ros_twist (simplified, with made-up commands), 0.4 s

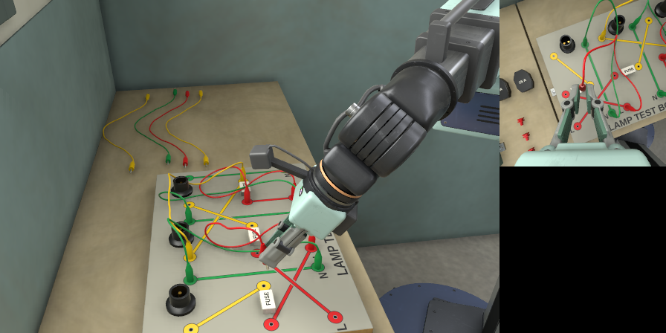R 303 535 95, 51 11 -85, 24 -97 2, 10. Base. Camera 119 967 528, 38 -76 -53, -90 -44 -2

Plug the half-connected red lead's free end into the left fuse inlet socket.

twist: {linear: {x: -0.039, y: 0.058, z: -0.088}, angular: {x: 0.01, y: -0.21, z: -0.36}}
gripper: {position: 0.000}
cmd_vel: {linear: {x: 0.000, y: 0.000}, angular: {z: 0.000}}
